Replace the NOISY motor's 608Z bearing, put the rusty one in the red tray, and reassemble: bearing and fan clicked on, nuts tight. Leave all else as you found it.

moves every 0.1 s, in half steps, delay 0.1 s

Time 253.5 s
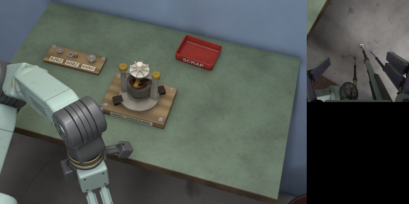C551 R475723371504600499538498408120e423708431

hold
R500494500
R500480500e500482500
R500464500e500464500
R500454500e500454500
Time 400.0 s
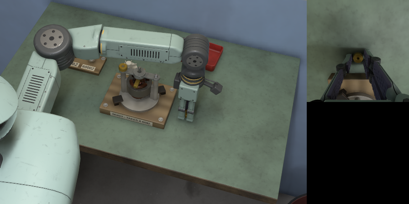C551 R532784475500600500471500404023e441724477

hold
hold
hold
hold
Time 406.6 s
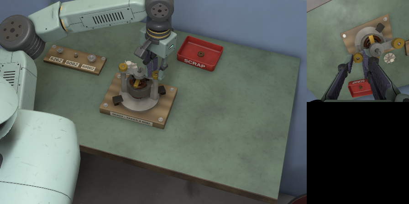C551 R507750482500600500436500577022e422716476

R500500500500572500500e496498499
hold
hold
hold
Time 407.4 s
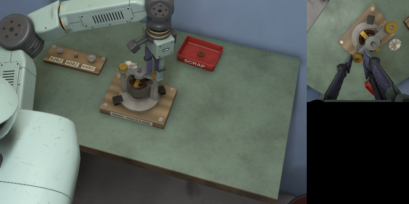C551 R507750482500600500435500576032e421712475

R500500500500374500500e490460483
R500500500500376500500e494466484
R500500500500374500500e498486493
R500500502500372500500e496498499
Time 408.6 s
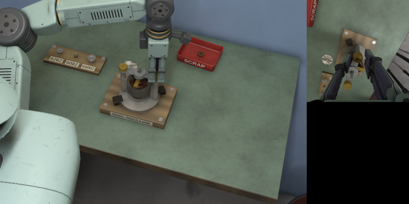C551 R507750482500600500524500403032e419706472

R500500500500374500500e500502500
R500500500500374500500e500496498
R500500500500374500500e500502500
R500498500500376500500e501504502
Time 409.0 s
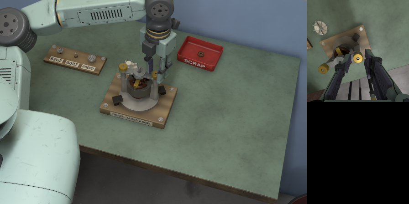C551 R507750482500600500586500448032e419706472

R500500500500376500500e501504502
R500500500500374500500e501502502
R500500500500374500500e500496498
R500500500500374500500
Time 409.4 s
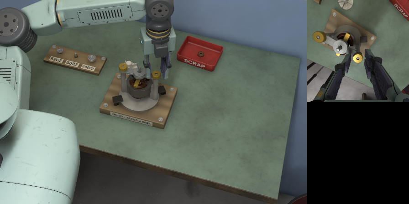C551 R507750482500600500594500533032e419706472

R500500500500374500500e500488494
R500500500498382500500e499496498
R500502500498424500500
R500500500500470500500
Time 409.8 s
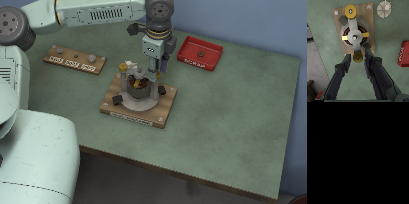C551 R507750482500600500527500596032e419704471

hold
hold
R500500500500550500485
R500500500500600500500
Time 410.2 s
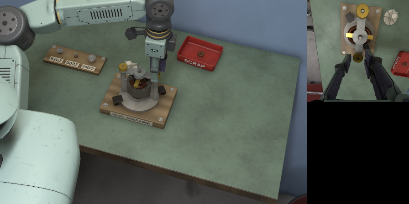C551 R507750482500600500521500598032e419704471

R500502500500624500500e507544520
R500502502500626500500
R500502500500624500500
R500500500500624500500
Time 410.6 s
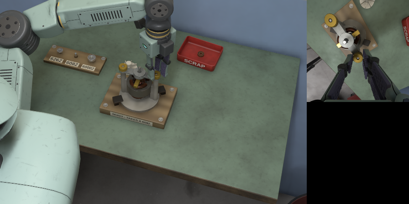C551 R507750482500600500584500555023e420711474

R500500500500628500500e504516507
R500500500500628500500e503506503
R500500500500626500500
R500500500500624500500e500500500
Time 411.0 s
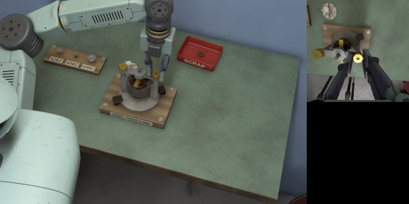C551 R507750482500600500595500469023e421715476

R500502500500624500500
R500502500500624500500e497492497
R500500500500626500500
R500500500500624500500e497494497
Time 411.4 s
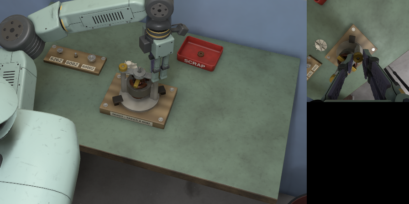C551 R507750482500600500526500403023e421715476

R500500500500628500500e498498500
R498500500500624500500
R498500500500624500500e498500500
R498502500500626500500
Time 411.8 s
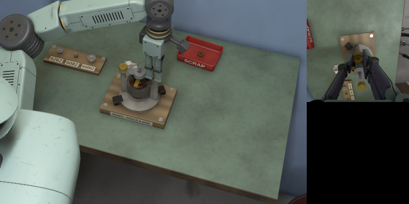C551 R507750482500600500441500419023e421715476

R498502500500628500500e497494497
R498502500500626500500e498498500
R498500500500622500500e498496500
R498500500500628500500e500498500
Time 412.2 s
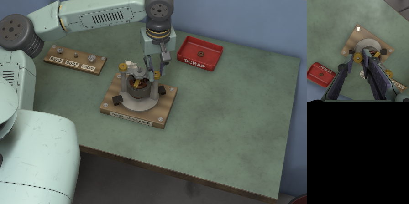C551 R507750482500600500400500496023e421715476

R498500500500626500500
R500500500500624500500e500500500
R500500500500626500500e500500500
R500502500500616500500
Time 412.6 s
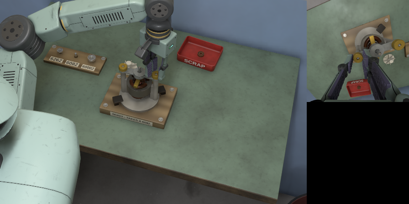C551 R507750482500600500426500568023e421715476

R500500500500578500500
hold
hold
R500500500500500500500
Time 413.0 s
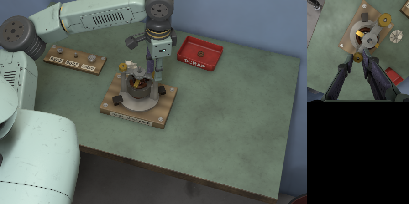C551 R507750482500600500473500596023e422717477

R500500500500492500510
R500500500500450500509
R500500500500406500500
R498500500500380500500
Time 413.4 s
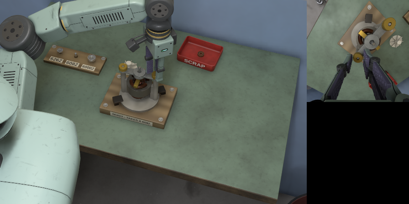C551 R507750482500600500453500588030e422716476

R500500500500374500500
R500500500500372500500
R500500500500372500500e492458482
R500500500500372500500e495476488
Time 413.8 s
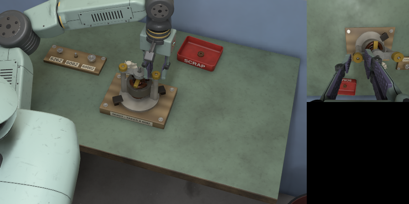C551 R507750482500600500402500520032e420710474

R500498500500374500500e498488493
R500500502500374500500e500504502
R500500502500374500500e498498500
R500500500500374500500e500504502
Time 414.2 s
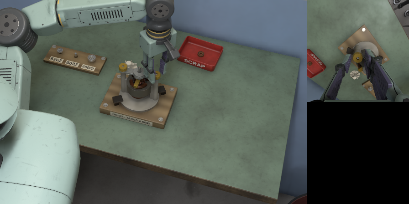C551 R507750482500600500423500436032e419707472

R500500500500374500500e499496498
R500500500500374500500e500500500
R500500500500374500500e499496498
R500500500500376500500e500504502
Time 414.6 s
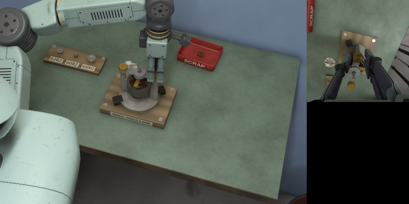C551 R507750482500600500514500401032e419706472

R500500500500376500500e498498500
R500500500500376500500e500502502
R500500500500376500500e499496498
R500500500500374500500e500506502
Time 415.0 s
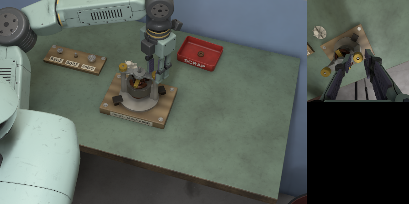C551 R507750482500600500586500448032e419706472

R500500500500376500500e500496498
R500500500500374500500e502502500
R498500500500376500500e500496498
R500500500500376500500e502500500
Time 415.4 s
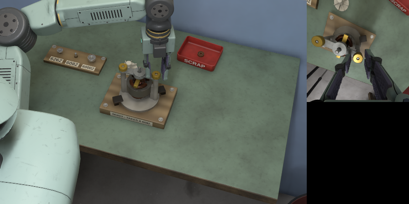C551 R507750482500600500597500523032e419706472

R500500500500374500500e500494498
R500500500500372500500
R500500500500382500500
R500500500498422500500
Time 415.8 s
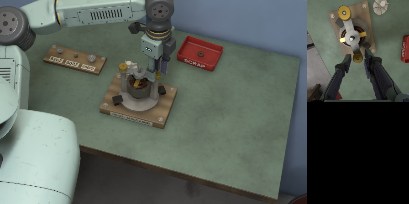C551 R507750482500600500535500594032e419702470

hold
hold
R500500500500500500500
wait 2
R500500500500550500486
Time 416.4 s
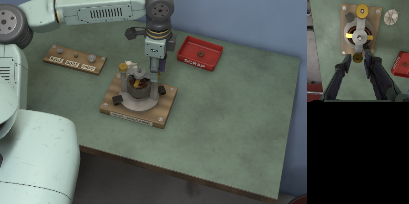C551 R507750482500600500521500598032e419701469

R500500498500600500500e505538520
R500500500500624500500
R500500500500624500500
R500500500500626500500
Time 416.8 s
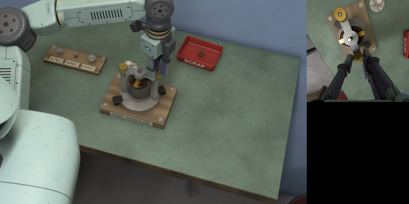C551 R507750482500600500577500564023e420709473

R500500500500624500500
R500500500500628500494
R500500500500628498500
R500500500500628498500e501512504
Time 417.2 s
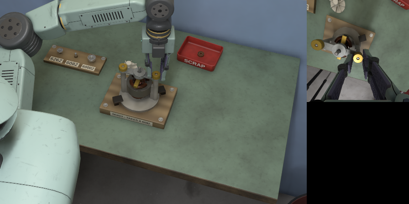C551 R507750482500600500598500480023e421715476

R500500500500626500500
R500500500500624500500e499494498
R500500500500628500500
R500500500500626500500e497492497
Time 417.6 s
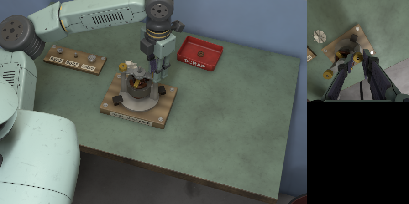C551 R507750482500600500546500411023e421715476

R500500500500626500500e498496500
R500500500500624500500
R500500500500628500500e500500500
R500500500500628500500
